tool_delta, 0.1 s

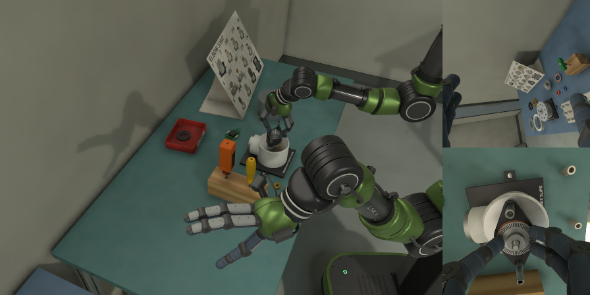R 191 924 1030, 1 100 0, 89 -1 -45, 29, tips 0 -23 145, 12 23 147, -12 23 147. L -17 576 360, -92 32 -23, 31 95 8, 126, tips 0 75 145, 12 -74 147, -12 -74 147. Base. Camera 1888, 0 70 72, 100 0 0

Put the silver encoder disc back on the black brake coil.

R500500500500500500485t500502497i500498498m500498498 L500500500500500500500
